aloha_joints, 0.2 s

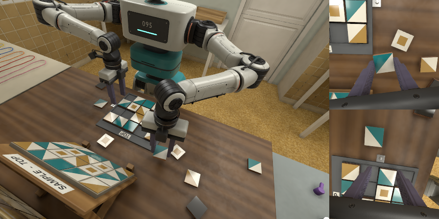R joints 98 20 -98 112 -86 82 0, 364 -33 56, 1 0 -100, -100 -1 -1, 62. L joints 89 46 -89 85 -91 91 50, 527 272 61, 1 0 -100, -17 99 0, 47. Torso joints 352. Base. Camera 792 361 555, -66 -24 -71, -42 90 9
[1.561, 0.795, -1.545, 1.491, -1.586, 1.583, 0.868, 0.37, 1.705, 0.357, -1.713, 1.951, -1.495, 1.435, 0.001, 0.48, 0.352, 0.000, 0.000, 0.000]

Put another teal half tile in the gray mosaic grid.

[1.558, 0.761, -1.537, 1.596, -1.578, 1.593, 0.948, 0.29, 1.705, 0.449, -1.717, 1.959, -1.497, 1.443, -0.092, 0.48, 0.352, 0.000, 0.000, 0.000]
